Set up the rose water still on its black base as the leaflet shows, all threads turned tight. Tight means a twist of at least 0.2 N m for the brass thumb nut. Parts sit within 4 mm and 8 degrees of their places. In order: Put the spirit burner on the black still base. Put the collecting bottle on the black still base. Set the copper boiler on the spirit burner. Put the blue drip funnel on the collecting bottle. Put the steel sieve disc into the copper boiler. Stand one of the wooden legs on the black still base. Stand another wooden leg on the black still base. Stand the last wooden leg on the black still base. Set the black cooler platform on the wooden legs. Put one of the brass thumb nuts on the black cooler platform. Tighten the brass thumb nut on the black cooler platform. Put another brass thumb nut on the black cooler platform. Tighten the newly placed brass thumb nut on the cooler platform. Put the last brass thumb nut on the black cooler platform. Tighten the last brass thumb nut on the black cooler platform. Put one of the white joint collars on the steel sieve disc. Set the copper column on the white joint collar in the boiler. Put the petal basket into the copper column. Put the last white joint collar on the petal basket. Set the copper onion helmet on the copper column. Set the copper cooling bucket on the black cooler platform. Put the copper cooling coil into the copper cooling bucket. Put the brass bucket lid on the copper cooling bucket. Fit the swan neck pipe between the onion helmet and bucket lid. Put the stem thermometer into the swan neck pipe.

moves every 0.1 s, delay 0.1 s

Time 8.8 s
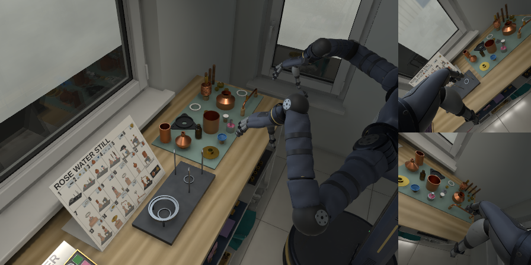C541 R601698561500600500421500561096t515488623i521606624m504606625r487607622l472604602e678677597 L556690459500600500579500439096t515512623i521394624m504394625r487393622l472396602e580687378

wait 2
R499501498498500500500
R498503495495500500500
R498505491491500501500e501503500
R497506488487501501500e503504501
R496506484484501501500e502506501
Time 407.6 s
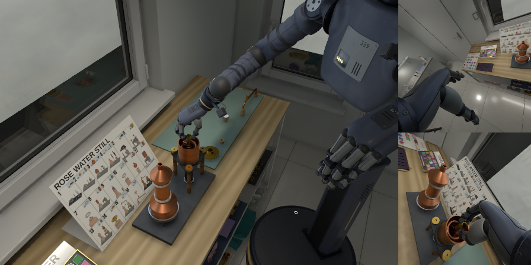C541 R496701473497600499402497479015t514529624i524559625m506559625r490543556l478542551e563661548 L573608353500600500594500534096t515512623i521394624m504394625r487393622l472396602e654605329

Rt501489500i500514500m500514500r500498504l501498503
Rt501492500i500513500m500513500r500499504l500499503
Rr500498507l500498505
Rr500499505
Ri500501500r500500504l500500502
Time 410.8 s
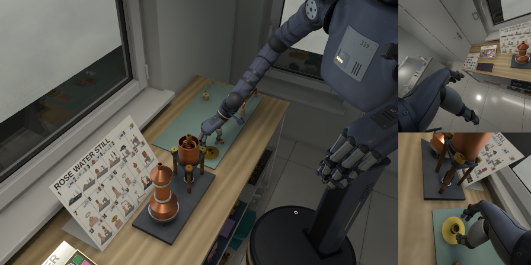C541 R519750515500600500407500463040t515519624i524574625m506574625r490540566l478539560e588656572 L573608353500600500594500534096t515512623i521394624m504394625r487393622l472396602e654605329

R500513500
R500517501
R500518500
R500516500
R500511500
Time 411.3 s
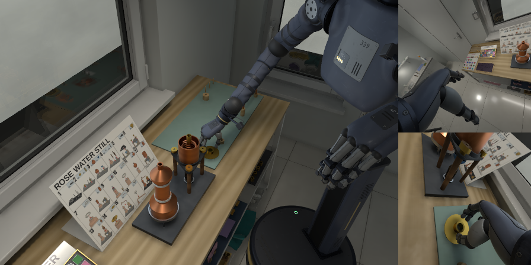C541 R519758515500600500407500463040t515519624i524574625m506574625r490540566l478539560e588661567 L573608353500600500594500534096t515512623i521394624m504394625r487393622l472396602e654605329

hold
R500501500
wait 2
Rt500504500i500496500m500497500
Ri500495500m500496500
Rt500504500i500495500m500496500
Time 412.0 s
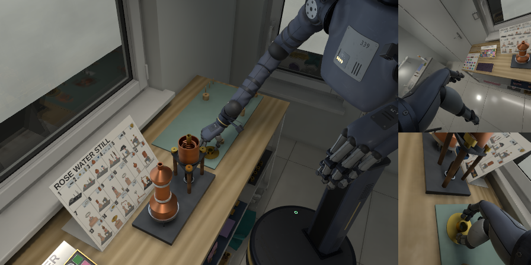C541 R519760515500600500407500463036t515521624i524572625m506572625r490540566l478539560e588661566 L573608353500600500594500534096t515512623i521394624m504394625r487393622l472396602e654605329

Rt500503500i500495500m500496500
Rt500503500i500495500m500496500
Rt500503500i500495500m500496500
Rt500504500i500495500m500496500
Rt500499500i500499500m500496500
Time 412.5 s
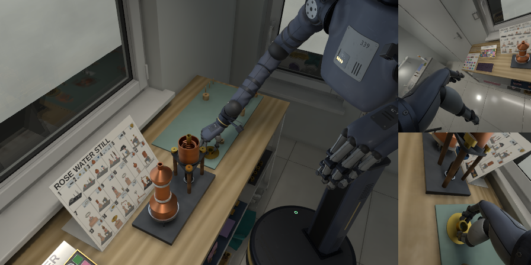C541 R519759515500600500407500463025t515525624i524565626m506565625r490540566l478539560e588661566 L573608353500600500594500534096t515512623i521394624m504394625r487393622l472396602e654605329

Rt500503499i499497499m500499499
Rt501510497i499495498m500497498r500500498l501500498
Rt502517496i499492498m500495498r500500497
Rt502517496i499491498m500494498r500500497l501500497
R499499500r500500497
R499492500500501500500t501516496i498491497m500493498r500500497l501500498e497494506
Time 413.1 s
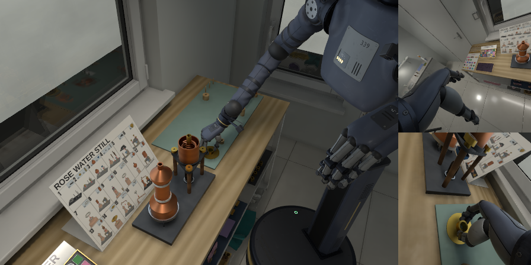C541 R519759515500600500407500463023t515527624i524564626m506565625r490540563l479539557e588661566 L573608353500600500594500534096t515512623i521394624m504394625r487393622l472396602e654605329

R499482499500502500500r500500497l500500498e498491510
R498469497500504500500r500500497l500500498
R498459494500506500500
R497454491500507500500r500501497l500501498
R495452487500507499500
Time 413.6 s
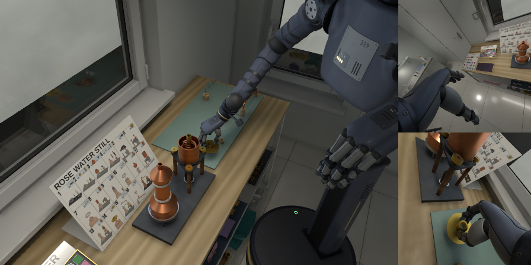C541 R518744513499600500405499470023t515527624i524564625m506565625r490540559l479540554e589656573 L573608353500600500594500534096t515512623i521394624m504394625r487393622l472396602e654605329

R494453483500507499500
R492453481500506500500r500501499l500501498
R492454480500505500500e486498498
R491454479500505500500e483500494
R491455478500505500500r499501499
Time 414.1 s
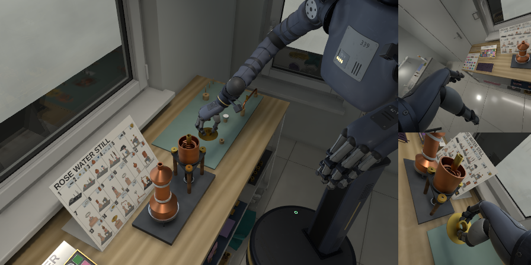C541 R514718503500600500402500482023t515527624i524564625m506565625r490542557l478541551e583654573 L573608353500600500594500534096t515512623i521394624m504394625r487393622l472396602e654605329

R490456477500505500500
R489456476500504499500
R488456476500504499500
R487458475501504500500
R486458474501503500500
